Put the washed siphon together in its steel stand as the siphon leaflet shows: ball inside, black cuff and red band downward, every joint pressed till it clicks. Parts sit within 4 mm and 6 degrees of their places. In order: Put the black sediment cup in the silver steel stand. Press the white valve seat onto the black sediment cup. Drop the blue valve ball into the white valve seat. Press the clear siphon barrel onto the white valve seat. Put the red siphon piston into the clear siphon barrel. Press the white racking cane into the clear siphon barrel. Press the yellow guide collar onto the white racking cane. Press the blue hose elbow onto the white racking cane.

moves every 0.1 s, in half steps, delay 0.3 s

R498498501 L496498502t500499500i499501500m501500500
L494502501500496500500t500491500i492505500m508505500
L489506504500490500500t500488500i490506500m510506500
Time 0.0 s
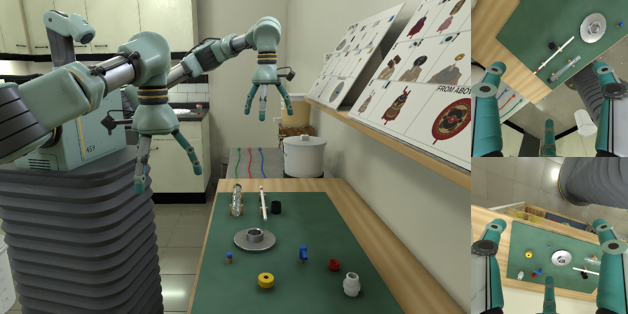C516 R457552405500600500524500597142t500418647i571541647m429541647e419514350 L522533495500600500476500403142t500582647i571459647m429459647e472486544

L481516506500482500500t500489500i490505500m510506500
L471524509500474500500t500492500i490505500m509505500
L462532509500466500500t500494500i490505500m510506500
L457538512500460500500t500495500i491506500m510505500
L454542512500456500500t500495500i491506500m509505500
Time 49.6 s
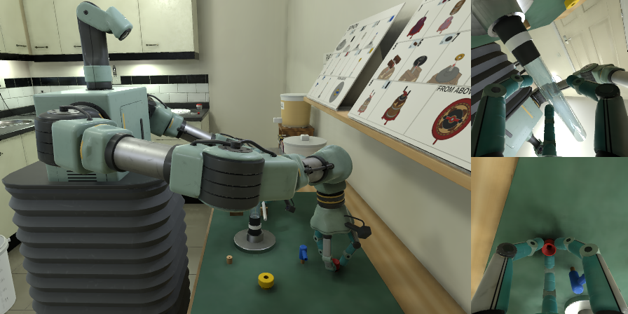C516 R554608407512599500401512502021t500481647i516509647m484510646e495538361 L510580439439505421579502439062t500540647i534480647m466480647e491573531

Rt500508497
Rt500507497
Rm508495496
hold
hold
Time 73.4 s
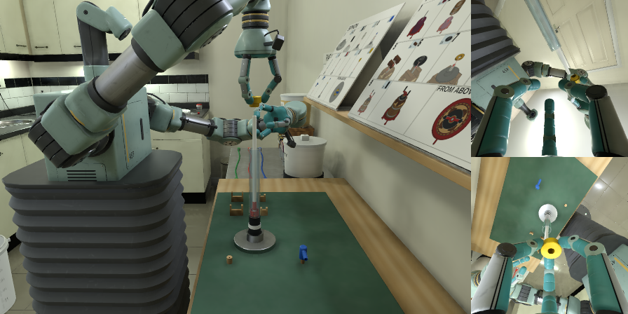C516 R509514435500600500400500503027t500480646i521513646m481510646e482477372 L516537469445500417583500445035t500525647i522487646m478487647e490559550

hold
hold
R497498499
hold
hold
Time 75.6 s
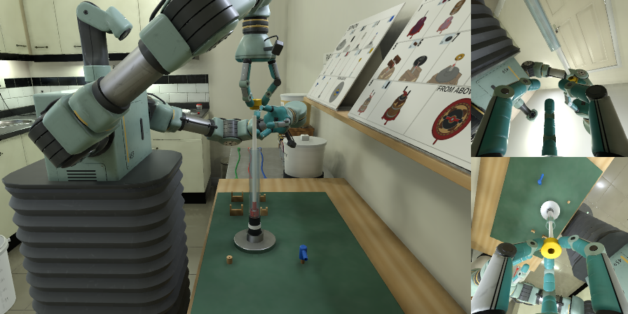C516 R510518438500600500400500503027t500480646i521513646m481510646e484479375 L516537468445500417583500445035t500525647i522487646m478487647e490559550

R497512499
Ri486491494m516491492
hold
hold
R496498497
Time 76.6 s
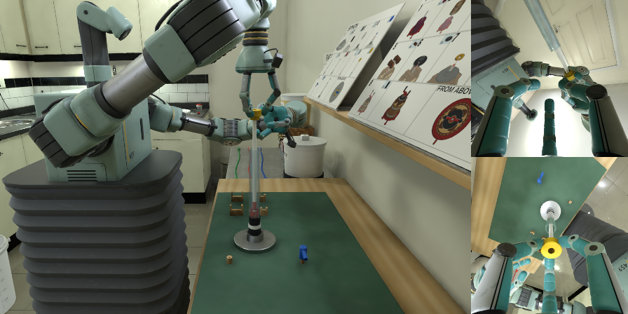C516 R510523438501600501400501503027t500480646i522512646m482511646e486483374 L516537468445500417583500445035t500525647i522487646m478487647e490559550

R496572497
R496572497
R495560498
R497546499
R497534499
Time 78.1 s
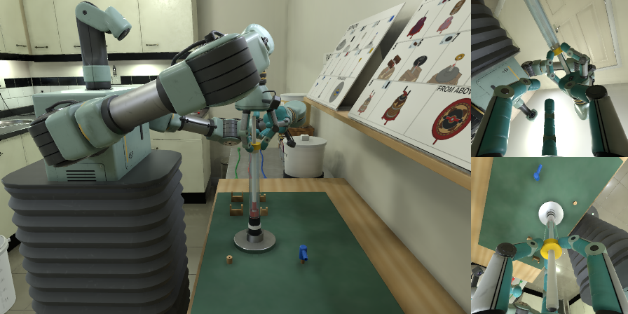C516 R509545439502600501400502503027t500481646i521512645m482510646e493499370 L516537468445500417583500445035t500525647i522487646m478487647e490559550

R498522496
R498520496t500511496i487493495m514492494
R498512496t500504499i495497499m505497499
R498502496t500499500i500501500m499500500
R498500496t500498500i501501500m498501500
R497496499t500497500i502501500m498501500
R495478498t500496500i503502500m497502500
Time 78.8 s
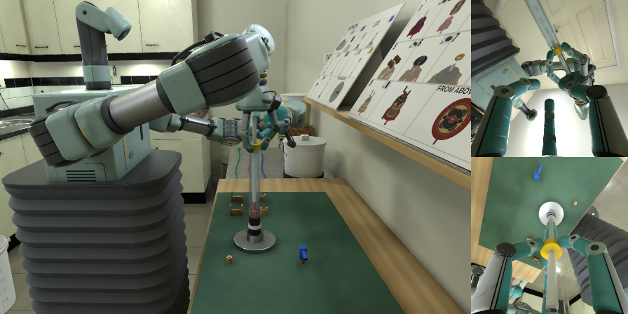C516 R510545438501600501400501503028t500480646i522512645m482511646e493499370 L516537468445500417583500445035t500525647i522487646m478487647e490559550

R495456498t500492500i506503501m494504500
R495428498i505503501
R497406499t500495501i501501501m496502501
R500386500500498500500m498501501
R506374499500494500500
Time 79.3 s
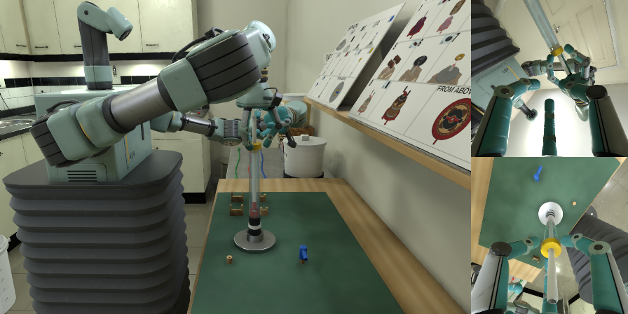C516 R510542438501600501400501503041t500472646i527515645m476514646e493497371 L516537468445500417583500445035t500525647i522487646m478487647e490559550

R529388498500482500500
R554410498502468499500
R575438495502458499500
R580458493501452497500
R575480486501450497500
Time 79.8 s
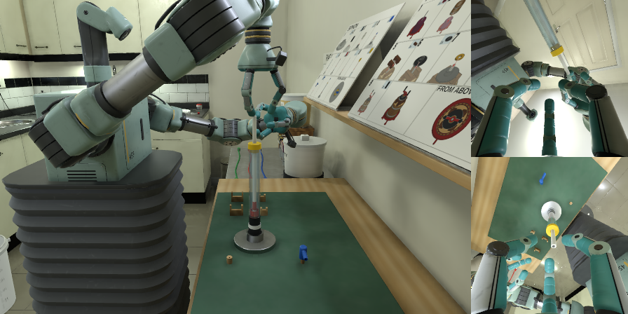C516 R512521438500600501400500498046t500469647i527516646m473515647e486482375 L516537468445500417583500445035t500525647i522487646m478487647e490559550

R561502483501450497500
R546532475501450497500
R530558468503450496500
R515588457503450496500
R503608451503450496500e527576428
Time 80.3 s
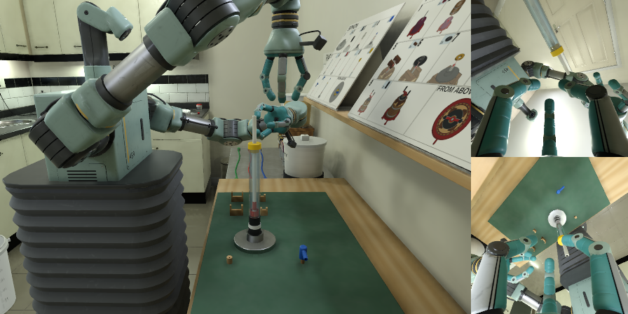C516 R527515437500600502406501466046t500469647i527516646m473515647e484476383 L516537468445500417583500445035t500525647i522487646m478487647e490559550

R494622448501450497500e524586423
R491626450501450497500
R490628453501450497500
R491630455502450499500
R494630455502450499500
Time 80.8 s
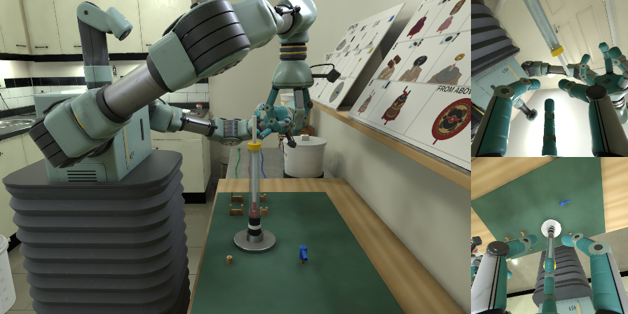C516 R530534428501600503424503436046t500469647i527516646m473515647e488488372 L516537468445500417583500445035t500525647i522487646m478487647e490559550

R498630458502452499500
R499630462501452497500
R503628464501452497500
R504626466501450497500
R506622469502452499500
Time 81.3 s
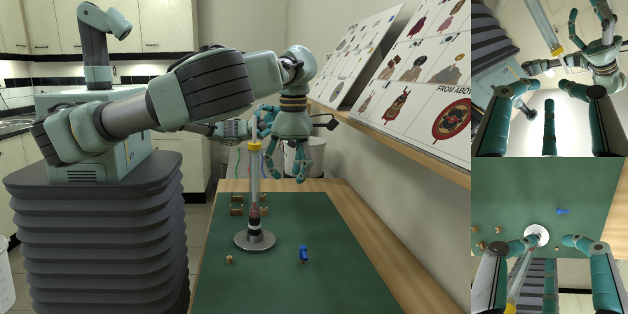C516 R530561420501600504450504413046t500469647i527516646m473515647e490504359 L516537468445500417583500445035t500525647i522487646m478487647e490559550

R506610474502458499500
R505594479500464500500
R502568483499472498500
R500548488499480498500
R499526494
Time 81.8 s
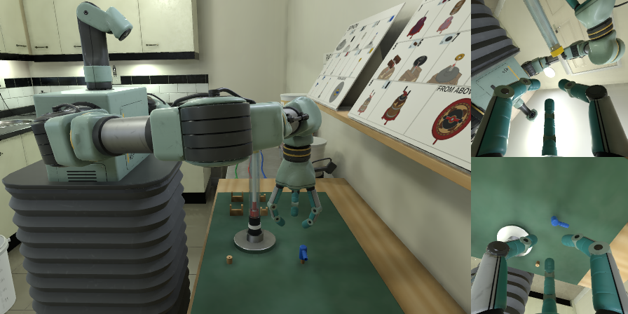C516 R531586413500600505480505402046t500469647i527516646m473515647e490519353 L516537468445500417583500445035t500525647i522487646m478487647e490559550

R498512496
hold
hold
hold
hold
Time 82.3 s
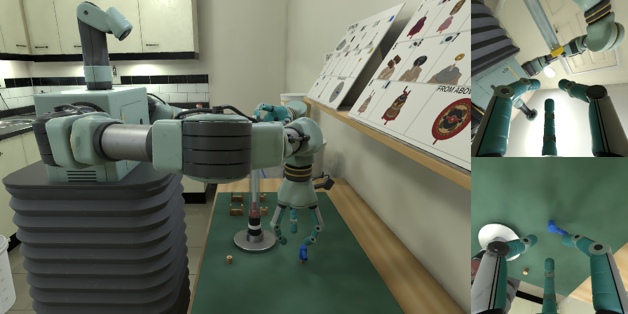C516 R532594412500600505492505400046t500469647i527516646m473515647e490524352 L516537468445500417583500445035t500525647i522487646m478487647e490559550

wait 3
R498496501
hold
hold
R506508503502498499500t500506500i497498501m504497500
R515518507502496499500
R523528508500494500500t500506500i496498500m504497500
R525532509500492500500t500506500i495497500m505498500
R520534507t500506500i495497500m505498500
R513532507t500506500i495497500m505498500
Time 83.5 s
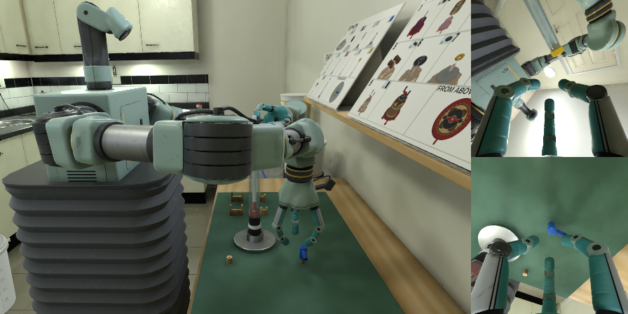C516 R533595412500600506492506400039t500474647i525514647m476514647e491525353 L516537468445500417583500445035t500525647i522487646m478487647e490559550

R506528503t500506500i495497500m504497500
R501524502t500506500i495497500m504497500
R498516501t500506500i495497500m504497500
R498508501t500506500i495497500m505497500
Rt500500499i495497500m505497500
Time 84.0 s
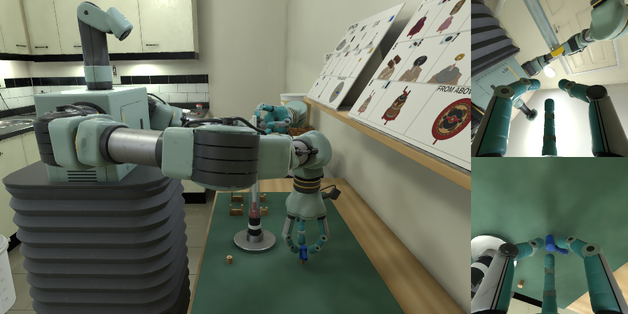C516 R537602414500600506496506400023t500483647i518511647m482510647e493529356 L516537468445500417583500445035t500525647i522487646m478487647e490559550

Rt500499499i499499499m505497500
R498500496500498500500t500508496i492495495m507496496
Rt500515494i485491491m513493491
Rt500519491i480489487m519490487
Rt500516492i482489489m517491489
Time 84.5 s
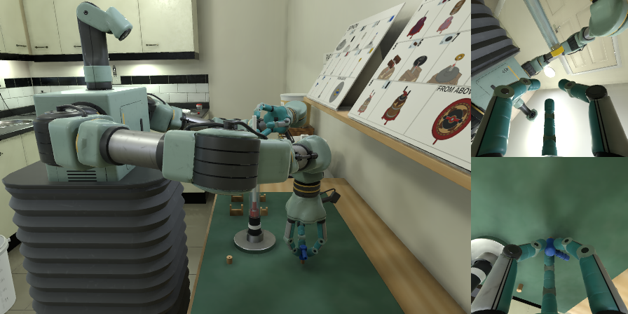C516 R537604414500600506496506400014t500485647i514508648m487507648e493530357 L516537468445500417583500445035t500525647i522487646m478487647e490559550

Rt500517491i481488488m518490488
hold
R498492496
R498478496
R498462496
R495450496
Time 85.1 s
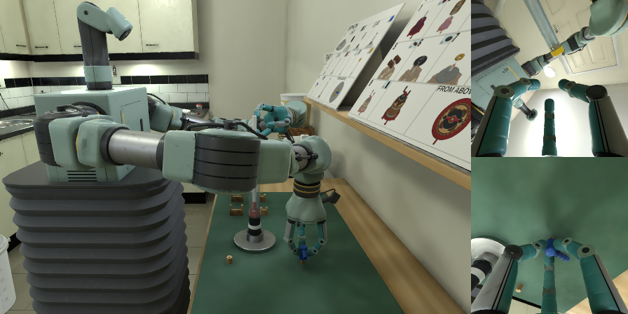C516 R537604414500600506497506400011t500488647i513508646m488506646e493531357 L516537468445500417583500445035t500525647i522487646m478487647e490559550

R490438499
R482424501498500501500t500514493i484488490m515492491
R476404506t500512495i487490493m513493493
R470386507496500500500i487490492
R466372509t500512494
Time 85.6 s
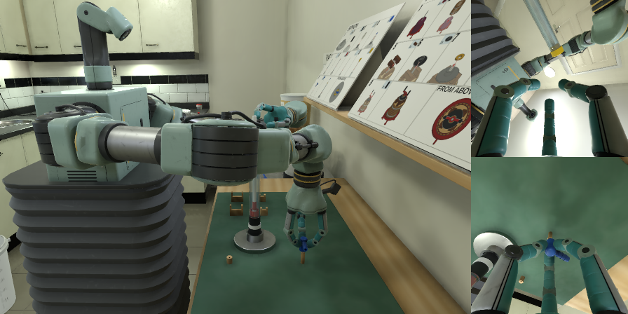C516 R537597413500600506497506400011t500488647i513508646m488507646e493527356 L516537468445500417583500445035t500525647i522487646m478487647e490559550

R465364510
R465360510498500501500
R465360510498500501500
R466358509496500502500
R466358509
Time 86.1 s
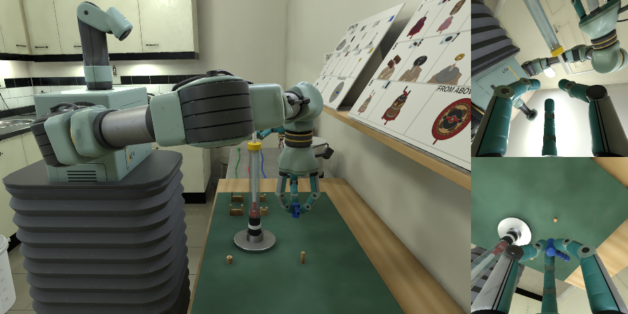C516 R531574415500600504497504400012t500488647i513508647m488507646e490513355 L516537468445500417583500445035t500525647i522487646m478487647e490559550

R467358511
R465360515498498501500
R461364524
R455370538497498499500
R448382556496500500500
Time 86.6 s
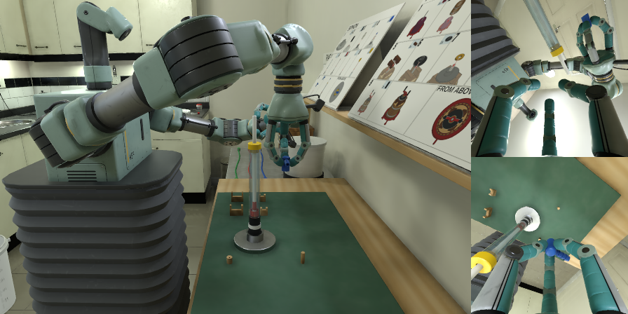C516 R525546417500600502497502400012t500488647i513508647m488507646e485495357 L516537468445500417583500445035t500525647i522487646m478487647e490559550

R445396571496500500500
R443416579496500500500
R449436578
R456456565498500501500e502474558
R467470548498500501500e504486545
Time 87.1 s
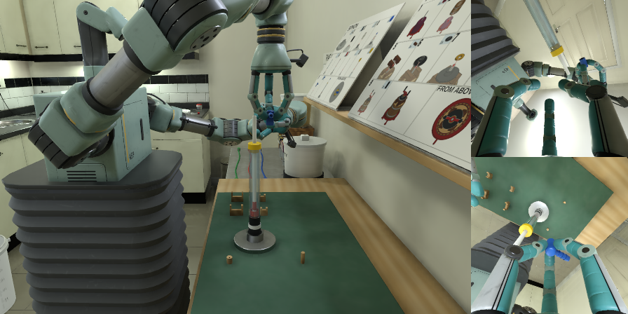C516 R516521427500600500497500400012t500488647i513508647m488507646e480478366 L516537468445500417583500445035t500525647i522487646m478487647e490559550

R478482530
hold
R494494506
R496496500
hold
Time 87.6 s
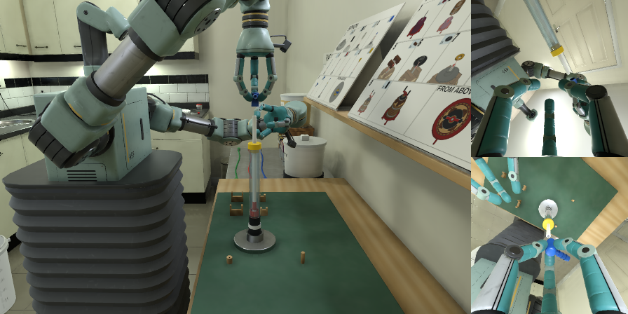C516 R509514438499600498498498400012t500488647i513508647m488507646e479472377 L516537468445500417583500445035t500525647i522487646m478487647e490559550

hold
hold
Ri486489491m513492492
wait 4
R496498497
hold
hold
R495500496502498499500
R495500496507498496500
R495502496511496494500
R495502496514496492500
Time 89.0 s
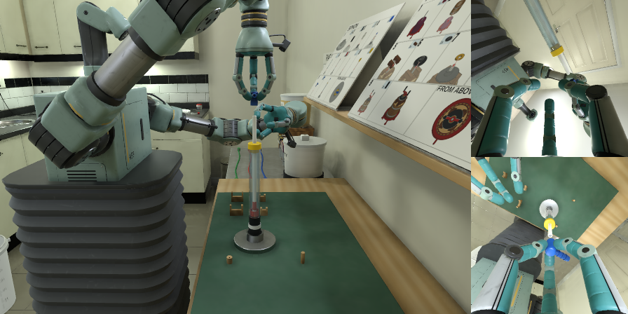C516 R509514439499600498498498400012t500488647i513508647m488507646e479472378 L516537468445500417583500445035t500525647i522487646m478487647e490559550

R495504496511496494500
R496508497
R496510497
R497512499
R497512499
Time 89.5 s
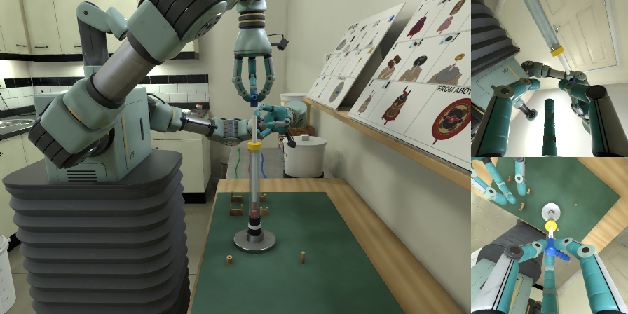C516 R509514438503600504500504400012t500488647i513508647m488507646e480474373 L516537468445500417583500445035t500525647i522487646m478487647e490559550

R497512499
R497512499
R496514497
R496514497
R496512497
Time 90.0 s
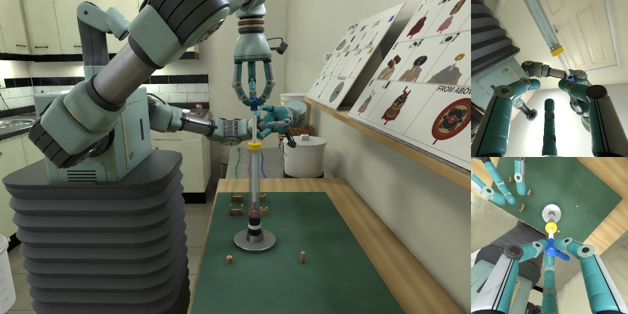C516 R509517438503600505501505400012t500488647i513508647m488507646e481476372 L516537468445500417583500445035t500525647i522487646m478487647e490559550

R497512499
R497512499
R497514499
R496512497
R496512497
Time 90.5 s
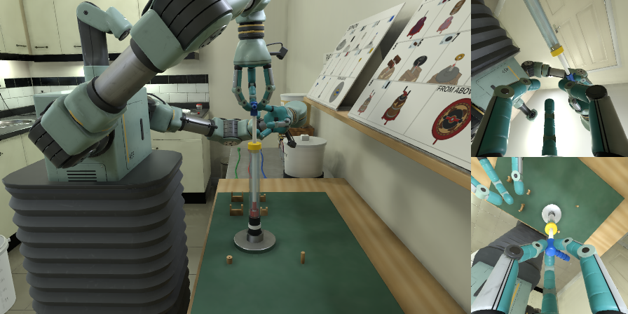C516 R509520438503600505501505400012t500488647i513508647m488507646e482478371 L516537468445500417583500445035t500525647i522487646m478487647e490559550

R496512497
R497512499
R497514499
R497514499
R499516498t501513494i486488491m513492492
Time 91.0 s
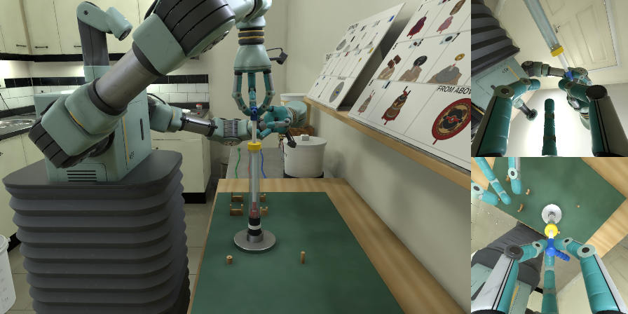C516 R508523438503600505501505400012t500488647i513508647m488507646e483479371 L516537468445500417583500445035t500525647i522487646m478487647e490559550

R499520498500500500500t501514493i484487490m515491491
R501524497t501515492i483486488m517490489
R501526497t501516492i482486488m518489489
R501498497500500500500t500517491i480489488m518490489
hold
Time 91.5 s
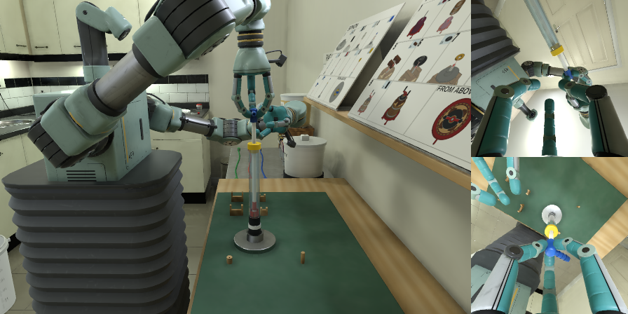C516 R508524438504600506500506400011t500488647i513508646m488507646e483480370 L516537468445500417583500445035t500525647i522487646m478487647e490559550

hold
hold
hold
hold
hold
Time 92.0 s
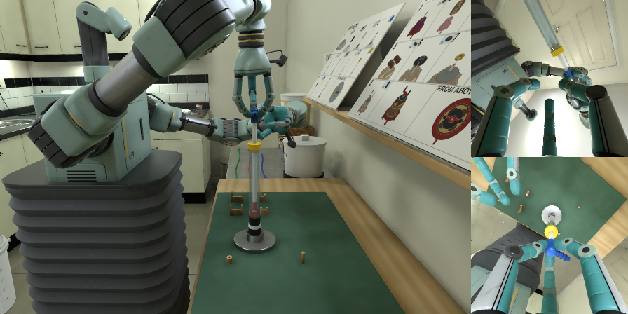C516 R509524438504600506500506400011t500488647i513508646m488507646e483480370 L516537468445500417583500445035t500525647i522487646m478487647e490559550

Rt500514493i483489490m516491491
Rt500508496i490493495m510494495
R496498497498500501500t500501499i498499499m502499499
Rt500499500i501501500m499500500
Rt500498500i502501500m498501500
R497492499t500497500i503502500m497502500
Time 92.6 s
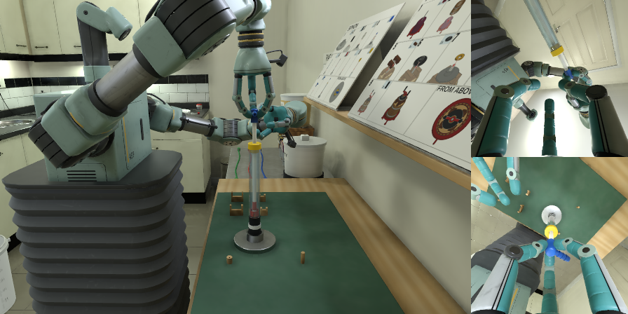C516 R509524438504600506500506400012t500488647i514508647m488507646e483480370 L516537468445500417583500445035t500525647i522487646m478487647e490559550

R497478499t500492500i505503500m495503500
R496458493t500486500i510505500m489506500
R492442477t500489500i507503500m492505500
R486436453i504502500
R479444420
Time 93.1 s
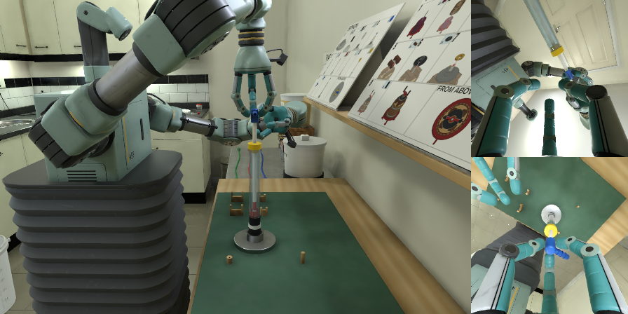C516 R509523438504600505501505400024t500481647i518511647m483510646e483479371 L516537468445500417583500445035t500525647i522487646m478487647e490559550

R475456395
R473466380
R472472383
R476476397
R478480418
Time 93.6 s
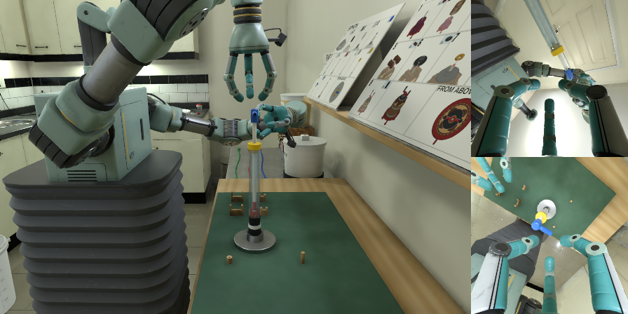C516 R506512426504600505500505400039t500472647i524514647m476514646e475474364 L516537468445500417583500445035t500525647i522487646m478487647e490559550

R483484441500500500500
R488488461
R492492477
hold
hold
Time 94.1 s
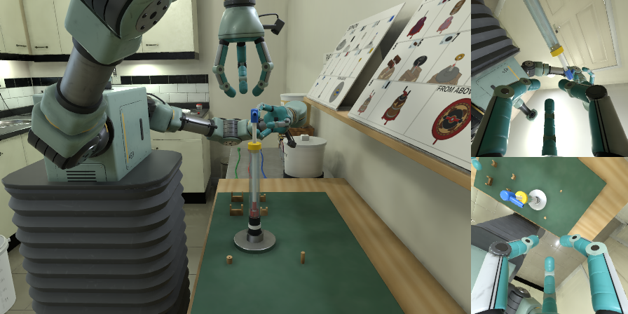C516 R502508408504600506500506400039t500472647i524514647m476514646e465474349 L516537468445500417583500445035t500525647i522487646m478487647e490559550

hold
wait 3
R497498504
hold
hold
hold
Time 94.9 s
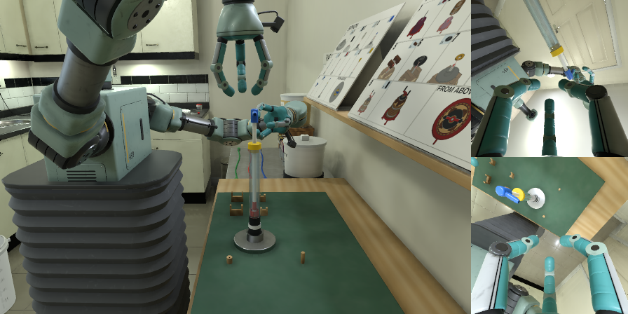C516 R501508406504600506501506400039t500472647i524514647m476514646e463474347 L516537468445500417583500445035t500525647i522487646m478487647e490559550

hold
hold
hold
hold
hold
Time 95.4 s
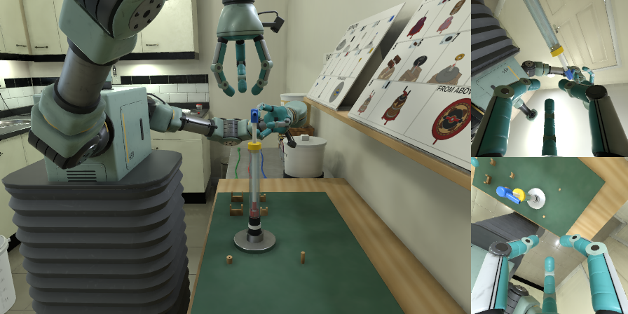C516 R501508406504600506501506400039t500472647i524514647m476514646e463474348 L516537468445500417583500445035t500525647i522487646m478487647e490559550

hold
hold
hold
hold
